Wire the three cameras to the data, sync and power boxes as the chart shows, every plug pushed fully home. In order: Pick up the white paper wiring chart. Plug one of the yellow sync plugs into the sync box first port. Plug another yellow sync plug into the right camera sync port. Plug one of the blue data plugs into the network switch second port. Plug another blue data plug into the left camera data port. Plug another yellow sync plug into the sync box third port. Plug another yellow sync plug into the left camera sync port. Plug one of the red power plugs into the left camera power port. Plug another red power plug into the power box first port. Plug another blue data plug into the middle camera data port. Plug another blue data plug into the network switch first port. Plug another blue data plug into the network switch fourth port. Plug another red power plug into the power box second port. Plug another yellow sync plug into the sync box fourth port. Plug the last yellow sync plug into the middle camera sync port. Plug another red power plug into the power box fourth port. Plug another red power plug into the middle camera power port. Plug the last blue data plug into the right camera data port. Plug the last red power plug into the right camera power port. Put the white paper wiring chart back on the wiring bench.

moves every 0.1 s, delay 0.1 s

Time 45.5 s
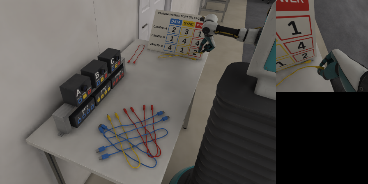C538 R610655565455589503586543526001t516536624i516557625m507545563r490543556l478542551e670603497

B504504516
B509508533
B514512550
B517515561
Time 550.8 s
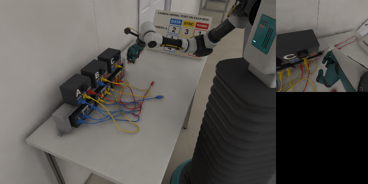C538 R492644511476590465465526590012t518528606i518565607m506543574r490540566l479539560e595617513

B480458500
B480458500
B480459499
B480459499
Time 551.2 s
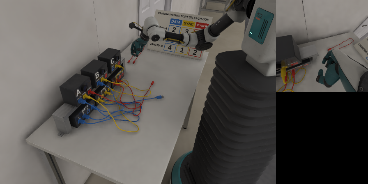C538 R497644530476590464465526590012t518528606i518565607m506543574r490540566l479539560e600617532

B481461500
B482462500
B484466500
B485469500
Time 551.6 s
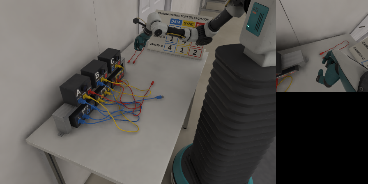C538 R502644548476590464465526590012t518528606i518565607m506543574r490540566l479539560e605617548

B486473500
B487477499
B489481499
B492486499
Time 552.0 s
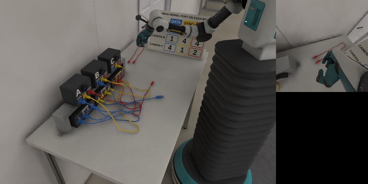C538 R506644560476590464465526590012t518528606i518565607m506543574r490540566l479539560e608618559

B495491500
B497496500
hold
hold
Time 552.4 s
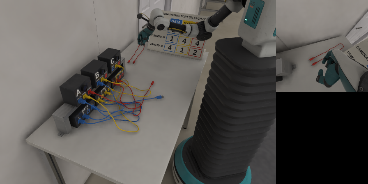C538 R506645563476590464466526590012t518528606i518565607m506543574r490540566l479539560e608618561

hold
R502499501
hold
hold
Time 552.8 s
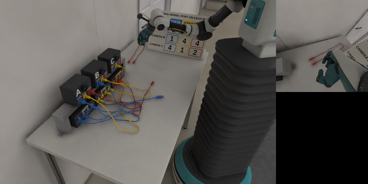C538 R507644563476590464466526590012t518528606i518565607m506543574r490540566l479539560e608618561

hold
hold
R502500503500495501500
R501502507501491501500
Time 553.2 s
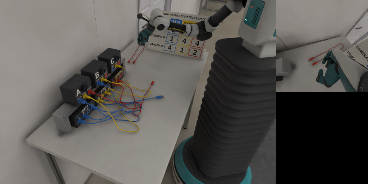C538 R506645563476590464464526589012t518528606i518565607m506543574r490540566l479539560e609617562

R501503512501486502500
R500503514500483502500
R500504515500481502500
R500504515500481503500
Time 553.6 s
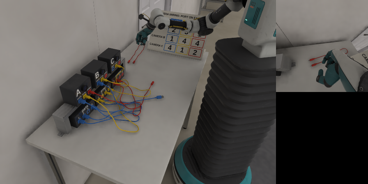C538 R506647569484590459442525577012t518528606i518565607m506543574r490540566l479539560e612611571

R500504514499481504500
R500503514499481505500
R499503514499481506500
R499504513499482507500
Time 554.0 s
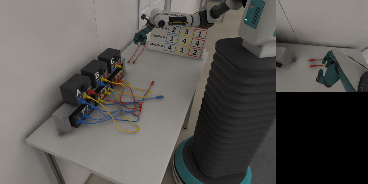C538 R505649574490588454422521559012t518528606i518565607m506543574r490540566l479539560e614604579

R498505513499482509500
R498506511500483510500
R497509510500484511500
R496512506500485512500
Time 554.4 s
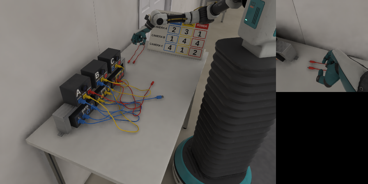C538 R503652578490587452410512541012t518528606i518565607m506543574r490540566l479539560e614600582

R495520499501488511500
R495526491501492509500
R496529485501496505500
R497525485
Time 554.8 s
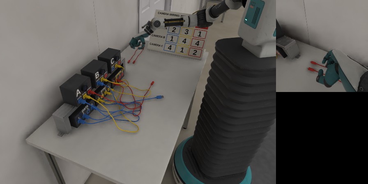C538 R500662576486586450404501529012t518528606i518565607m506543574r490540566l479539560e611606576

R500515489
hold
hold
hold
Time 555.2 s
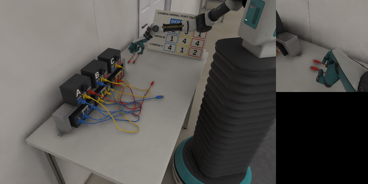C538 R499666573486586451404501529012t518528606i518565607m506543574r490540566l479539560e610609572

hold
R500509497500500501500
R498520494500499501500t500503499i500498499m500500499r500500499l500500499
R498525492t499500500i499500500m499500500r500500501l500499500
R499520494t500502500i500498500m500500499r500500499
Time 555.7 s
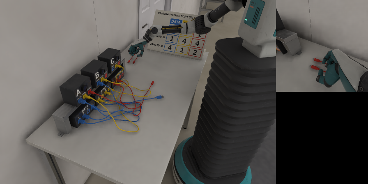C538 R497673572486586450404500528010t518529606i518564607m506543574r490540566l479539559e606612567

R501515496t500504499i500496499m500500497r500501498l500500498
R502511498t501506498i501494498r500500497l501500497
R502506497t500499501i500501501m500500502r500500501l500500501
R502501496m500500502l500500502
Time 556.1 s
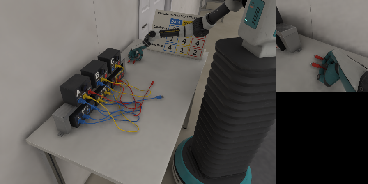C538 R497678570486586450404500528004t518533605i518561606m506543572r490540564l479539558e603614564

R501499493m500500502
R501498491m500500501
R500498489
R500498490
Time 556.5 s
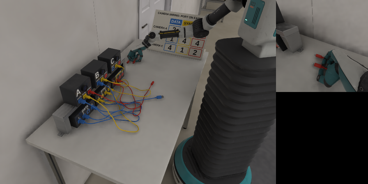C538 R496679568486586451404500528009t517530607i518564608m506543574r490540566l479539560e604615562

R500499492
R501500497
hold
hold
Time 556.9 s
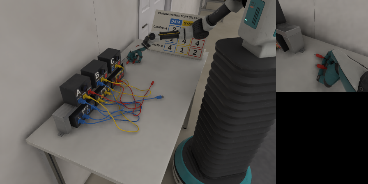C538 R495679566486586451404500528009t518530606i518564608m506543574r490540566l479539560e603615561

R503499499
hold
Ri499501500
hold
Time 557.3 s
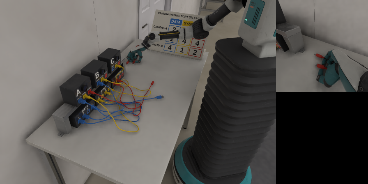C538 R495679566486586451404500528009t518530606i518565608m506543574r490540566l479539560e603615561

hold
hold
Rt500505500i501495500
hold
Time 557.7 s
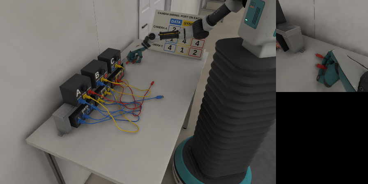C538 R495679566486586451404500528006t518532606i518563608m506543574r490540566l479539560e603615561

Ri501495500
Ri500495500
Ri500495500
Rt500498499i500499499
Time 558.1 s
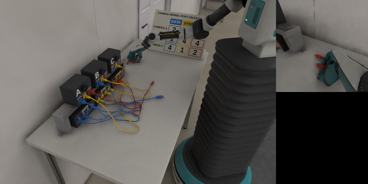C538 R495679566485586451404500528002t518534607i518559608m506543574r490540566l479539560e603615561

Rt500501498i501497498m500500498r500500499l500500499
Rt500504497i501496497m500500497r500500497l501500497
Rt500502499i500497499m500500497
Rt500501500m500500497r500500497l501501497
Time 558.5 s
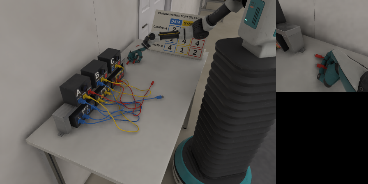C538 R496679566486586450404500528002t518534605i518558607m506543571r490540563l479539557e603615561

Rm500500497r500500497l500500498
Rm500500497l500500498
Rr500501498l500501498
hold
hold
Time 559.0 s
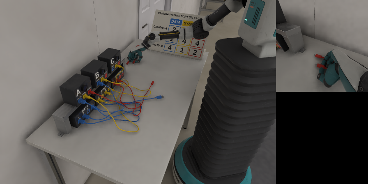C538 R496679566486586450404500528002t518534606i518558607m506543568r490541560l479540554e603615561

R503495499t500503499i501496499m500501498r499501499
R503491499i501495498r499501498l500501498
R502482500t500504498m500500497r500501497
R502474500t500505498i501495498m500500497
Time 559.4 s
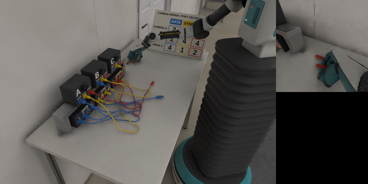C538 R496676566486586450404500528002t518534606i519557608m506544566r490542558l478541552e605615562

R504467499501503498500r500501498l500500499
R508467496500507496500m500501498
R512473494501513494500i501494498
R514482493501516493500t501507497i501493497
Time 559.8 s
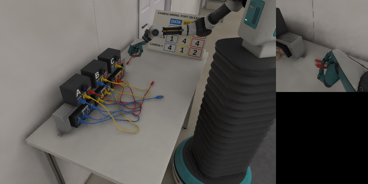C538 R498664564485587453408505539002t517534606i519557608m506545563r490543556l478541551e610614567

R515488492501519494500i501492496
R515492491501520494500t501509496i501492495
R515495490501521495500t501510495i501491494
R514496490501521496500t502511494i502490494
